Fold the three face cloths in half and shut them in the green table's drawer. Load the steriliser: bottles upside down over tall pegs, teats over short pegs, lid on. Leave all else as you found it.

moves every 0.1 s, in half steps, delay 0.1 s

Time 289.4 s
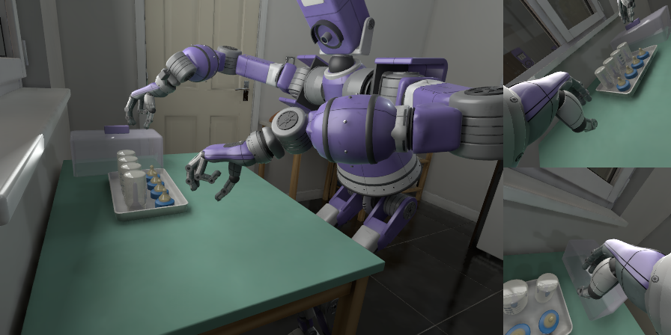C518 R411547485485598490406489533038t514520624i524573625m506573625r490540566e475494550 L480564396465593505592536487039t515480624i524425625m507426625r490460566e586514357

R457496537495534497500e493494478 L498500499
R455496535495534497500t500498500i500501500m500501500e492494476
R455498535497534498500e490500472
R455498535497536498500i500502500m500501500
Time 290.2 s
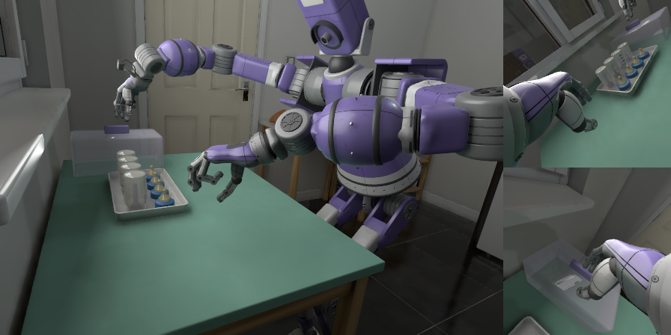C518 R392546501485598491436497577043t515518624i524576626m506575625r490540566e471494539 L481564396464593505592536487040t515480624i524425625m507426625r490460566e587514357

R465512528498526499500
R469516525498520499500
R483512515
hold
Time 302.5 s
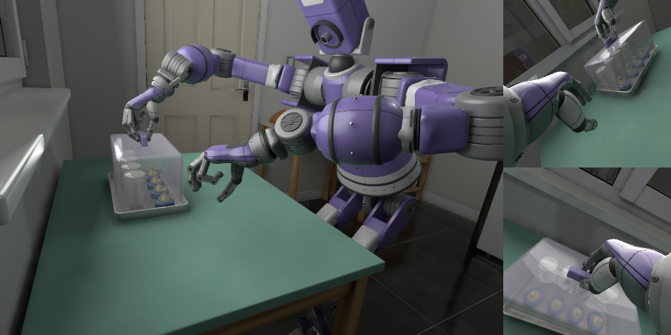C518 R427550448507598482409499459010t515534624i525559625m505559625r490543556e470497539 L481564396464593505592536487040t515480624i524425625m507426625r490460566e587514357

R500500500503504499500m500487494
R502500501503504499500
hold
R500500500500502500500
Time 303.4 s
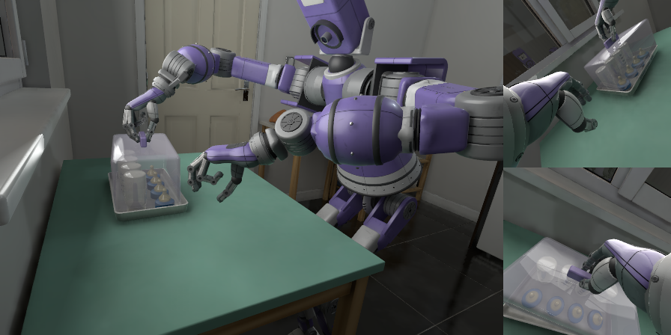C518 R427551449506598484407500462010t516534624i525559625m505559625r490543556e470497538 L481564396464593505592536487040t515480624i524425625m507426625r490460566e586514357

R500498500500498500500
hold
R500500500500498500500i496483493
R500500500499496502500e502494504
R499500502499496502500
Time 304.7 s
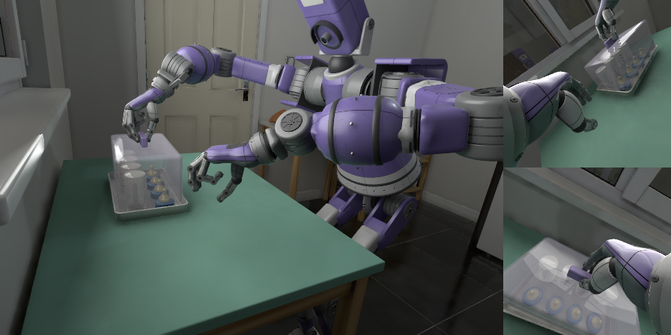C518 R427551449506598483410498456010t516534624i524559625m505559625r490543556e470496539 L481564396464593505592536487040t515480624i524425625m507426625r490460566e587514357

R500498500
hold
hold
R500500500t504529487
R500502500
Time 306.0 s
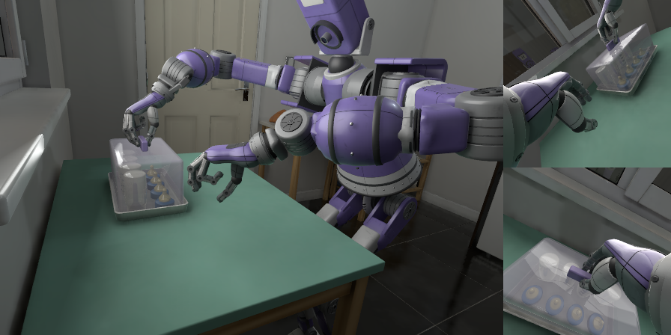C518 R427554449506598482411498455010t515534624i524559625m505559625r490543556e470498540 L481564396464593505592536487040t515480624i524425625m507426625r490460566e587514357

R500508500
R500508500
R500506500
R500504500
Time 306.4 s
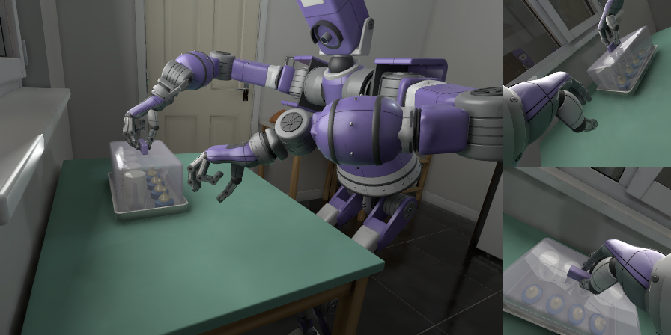C518 R427556449507598482411498455010t515534624i524559625m505559625r490543556e470499540 L481564396464593505592536487040t515480624i524425625m507426625r490460566e587514357

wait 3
R502500501
R502502501
R500504500
R500506500
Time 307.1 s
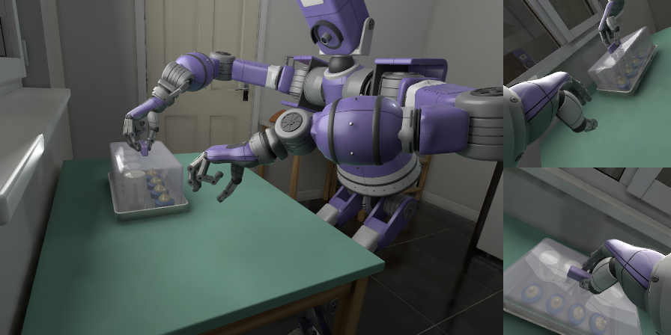C518 R427557449506598482411497455010t515534624i524559625m505559625r490543556e470500540 L481564396464593505592536487040t515480624i524425625m507426625r490460566e587514357

R500508500
R500510500
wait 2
R500504500t503529487m500487493
R500500500t502523491i497487495m500490495
Rt501508498i499495499m500496499
Rt500499500i500501500m500501500
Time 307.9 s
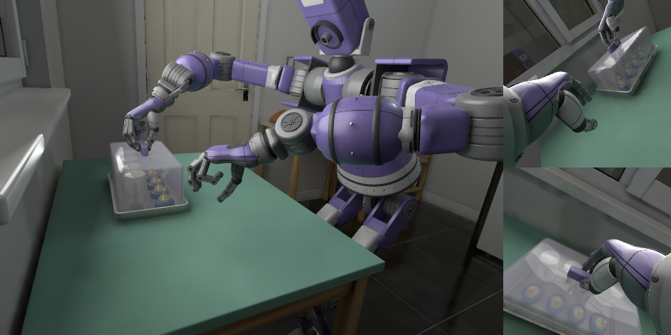C518 R427557449507598482411498455010t515534624i523559625m505559625r490543556e470500540 L481564396464593505592536487040t515480624i524425625m507426625r490460566e587514357

Ri501501500m500501500
Rt500499500i500502500m500502500
Rt500498500i500502500m500502500
Rt500495500i500506500m500505500r500499501
Rt500489500i500510500m500510500r500498505
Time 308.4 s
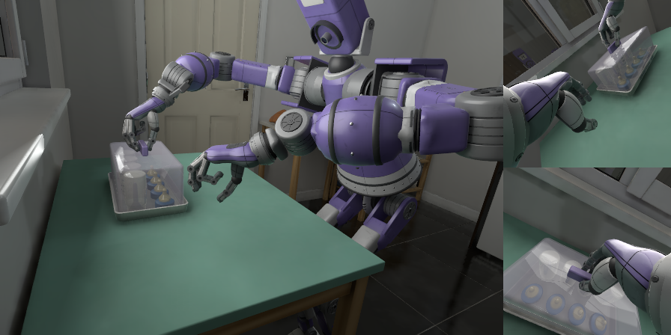C518 R427557449507598482411498455016t515531624i524562626m505562626r490543556e470500540 L481564396464593505592536487040t515480624i524425625m507426625r490460566e587514357

Rm501509500r500497507
Rt500494500r500498507
Rr500499505
hold
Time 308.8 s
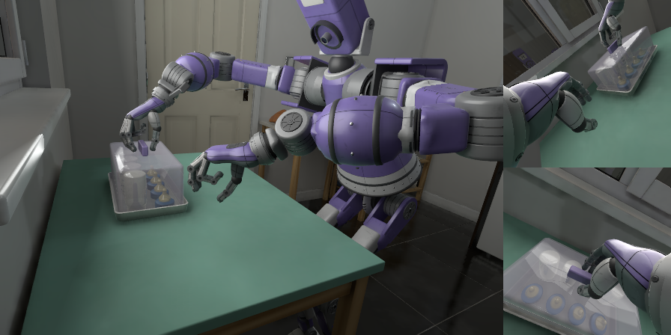C518 R427557449507598482411498455035t515521624i524571626m506572626r490540563e470500540 L481564396464593505592536487040t515480624i524425625m507426625r490460566e587514357

hold
Rr500500501
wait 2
R500490500t500498500i500503500m500502500
R500478500t500499500
R500466500t500496500i500504500m500504500
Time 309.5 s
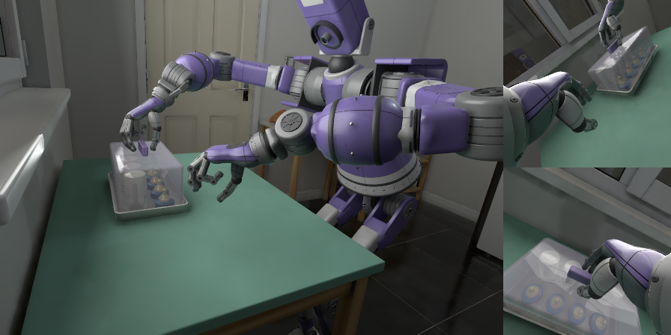C518 R427556449507598482411498455037t515521624i524572626m506573626r490540566e470499540 L481564396464593505592536487040t515480624i524425625m507426625r490460566e587514357

R501460503t501499500i500501500m500502500
R509460515t501495500i500504500m500505500
R516460527t500499500i500501500m500501500
R522466536502498501500t500494500i500506500m500506500
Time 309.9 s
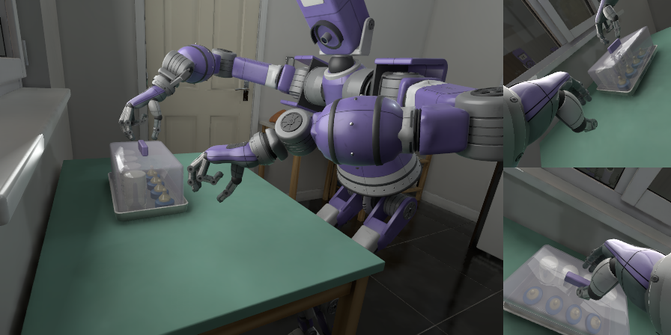C518 R428548450506598482411497455043t515518624i524576626m506576626r490540566e471497542 L481564396464593505592536487040t515480624i524425625m507426625r490460566e587514357

R525470542504498501500t500498500i500502500m500501500e519482541
R528476552508500503500t500493500i500506500m500506500
R531480556512500503500t500498500i500501500m500501500
R531488558512498503500t500494500i500506500m500506500
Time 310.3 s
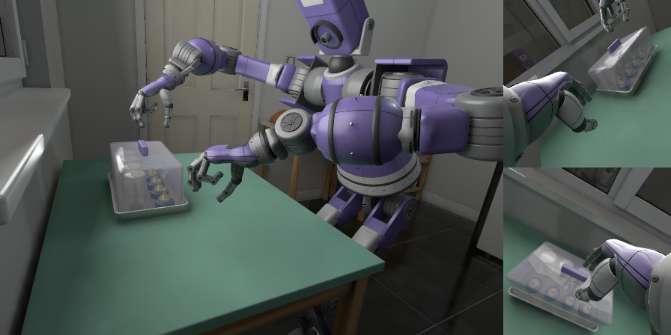C518 R433541460505599485411497454052t515513624i524580626m506581626r490540566e475493551 L481564396464593505592536487040t515480624i524425625m507426625r490460566e587514357

R531490558512498503500t500498500i500502500m500502500
R529492555512498503500t500494500i500507500m500506500
R528494552512498503500t500498500i500502500m500502500
R526494548512498503500t500495500i500505500m500505500
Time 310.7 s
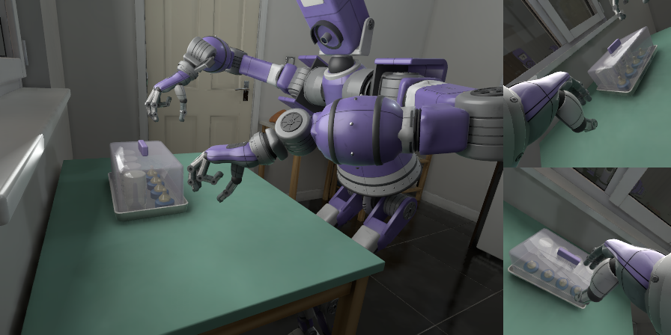C518 R440539473502600494412499453062t515508625i524585626m506585626r490540566e480494561 L481564396464593505592536487040t515480624i524425625m507426625r490460566e587514357

R520494542
R511496524504500501500
hold
hold
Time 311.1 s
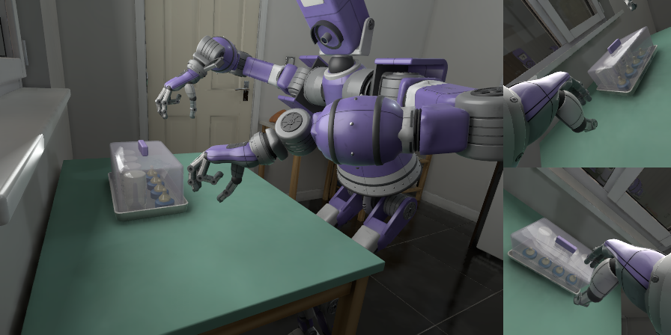C518 R444538481500600499412500452071t515504625i524590626m506590626r490540566e484495567 L481564396464593505592536487040t515480624i524425625m507426625r490460566e587514357

hold
hold
hold
hold
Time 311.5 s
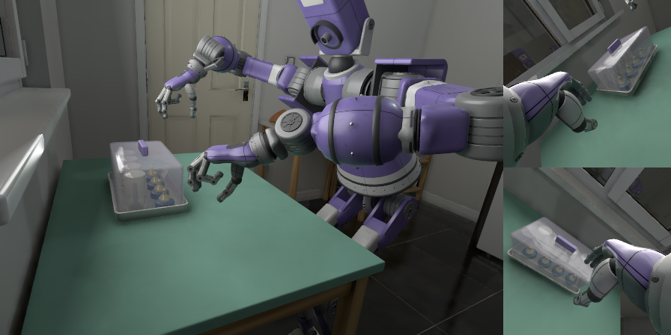C518 R444538481500600500412500452072t515504625i524590626m506590626r490540566e484495567 L481564396464593505592536487040t515480624i524425625m507426625r490460566e587514357

hold
hold
hold
hold
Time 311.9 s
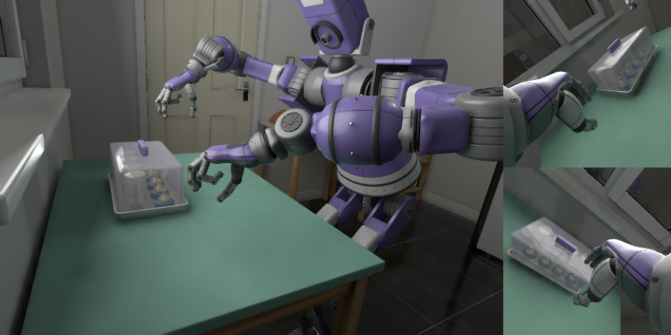C518 R444538481500600500412500452072t515504625i524590626m506590626r490540566e484495567 L481564396464593505592536487040t515480624i524425625m507426625r490460566e587514357

hold
hold
hold
hold
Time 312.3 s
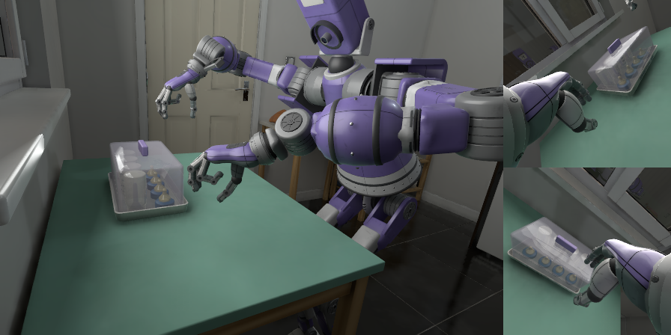C518 R444538481500600500412500452072t515504625i524590626m506590626r490540566e484495567 L481564396464593505592536487040t515480624i524425625m507426625r490460566e587514357

done
